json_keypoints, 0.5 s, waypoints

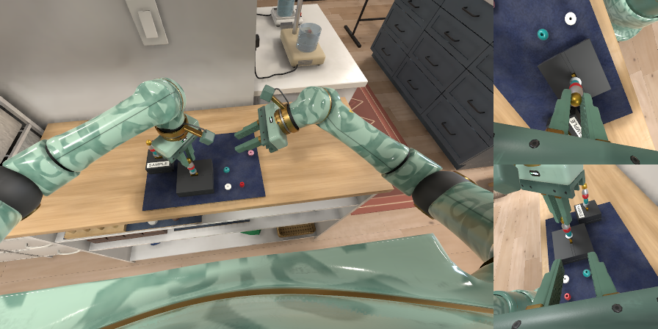R 436 -36 179, 8 82 -57, 100 -8 2, 34. L 429 112 134, 0 0 -100, -76 65 0, 15. Base. Camera 101 -9 620, 51 -7 -86, -13 -99 0
{"right": {"points": [427.3, -133.9, 247.9, 409.5, -33.7, 178.8, 463.1, -37.9, 179.8]}, "left": {"points": [429.3, 112.2, 253.7, 416.0, 123.6, 133.7, 442.3, 101.3, 133.6]}, "base": [0.0, 0.0, 0.000]}

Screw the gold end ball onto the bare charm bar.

{"right": {"points": [427.6, -133.6, 247.7, 409.7, -33.4, 178.6, 463.4, -37.6, 179.6]}, "left": {"points": [428.6, 112.1, 251.2, 426.0, 122.1, 131.2, 431.2, 102.7, 131.2]}, "base": [-0.1, 0.2, 0.000]}
